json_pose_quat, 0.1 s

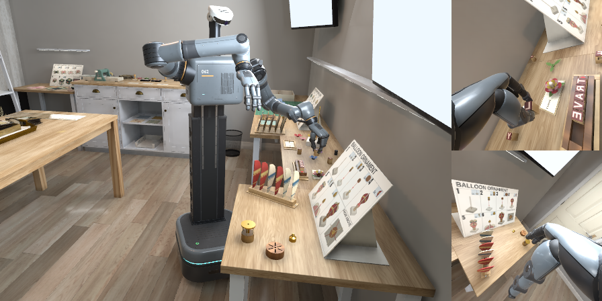R 504 38 386, 0 0 -100, 100 0 0, 96, tips 17 -13 122, 29 106 123, 6 107 125, -18 107 121. L 361 469 108, 1 4 -100, -90 -43 -2, 6, tips 16 -30 123, 25 -59 125, 6 -45 63, -14 -43 56. Base. Camera 1665 -406 632, -90 27 -34, 28 96 2
{"right": {"position": [0.504, 0.038, 0.386], "rotation": [0.000, 0.707, 0.707, 0.000], "gripper": 0.096, "thumb": [0.017, -0.013, 0.122], "index": [0.029, 0.106, 0.123], "middle": [0.006, 0.107, 0.125], "ring": [-0.018, 0.107, 0.121]}, "left": {"position": [0.361, 0.469, 0.108], "rotation": [0.018, -0.845, 0.535, 0.008], "gripper": 0.006, "thumb": [0.016, -0.030, 0.123], "index": [0.025, -0.059, 0.125], "middle": [0.006, -0.045, 0.063], "ring": [-0.014, -0.043, 0.056]}, "base": [0.000, 0.000, 0.000]}

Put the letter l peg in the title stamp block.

{"left": {"position": [0.361, 0.466, 0.109], "rotation": [0.018, -0.884, 0.467, 0.009], "gripper": 0.000, "thumb": [0.021, -0.043, 0.119], "index": [0.024, -0.044, 0.119], "ring": [-0.013, -0.043, 0.056]}}
